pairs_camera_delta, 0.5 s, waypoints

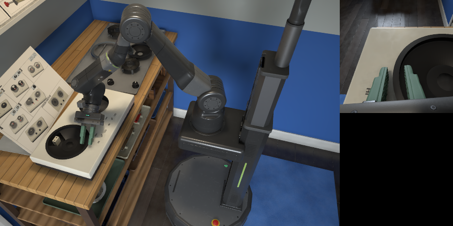R -345 118 1145, -11 99 -12, -99 -10 11, 24. Base. Camera 1016, 0 -67 -74

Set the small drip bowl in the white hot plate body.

position x=+8 y=-50 z=-13 rotation rx=+0.1 ry=+3.0 rz=+2.0 grip=+4 | base forward=+0 left=+0 turn_left=+0.0
